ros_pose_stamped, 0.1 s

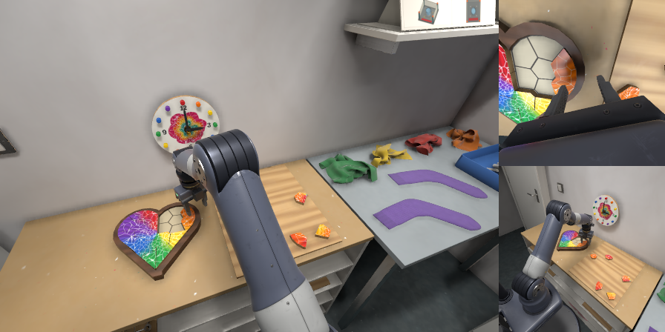R 606 123 69, 0 0 -100, 38 -92 0, 58. Base. Camera 23 125 709, 73 -26 -63, -34 -94 0
pose: {position: {x: 0.6056, y: 0.1234, z: 0.0693}, orientation: {x: 0.981, y: 0.195, z: -0.001, w: 0.000}}
gripper: {position: 0.0580}
base: {forward: 0.0000, left: 0.0000, turn_left: 0.000}

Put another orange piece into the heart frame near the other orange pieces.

pose: {position: {x: 0.5704, y: 0.0730, z: 0.0699}, orientation: {x: 0.981, y: 0.194, z: -0.002, w: 0.001}}
base: {forward: 0.0000, left: -0.0001, turn_left: 0.000}
